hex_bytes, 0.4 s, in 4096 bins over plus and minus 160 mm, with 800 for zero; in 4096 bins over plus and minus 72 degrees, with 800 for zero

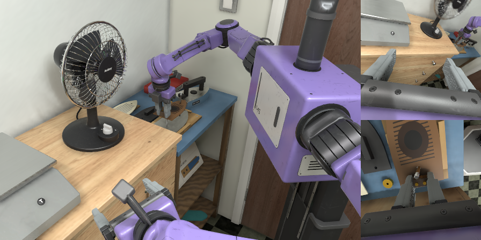R -30 678 1160, 9 99 14, 85 0 -53, 27. L -77 455 450, -46 36 81, 80 -22 56, 94. Base. Camera 775, 3 52 85, 100 -5 0

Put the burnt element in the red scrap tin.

8667FD59F800800800FFF800800800800800800000800800800
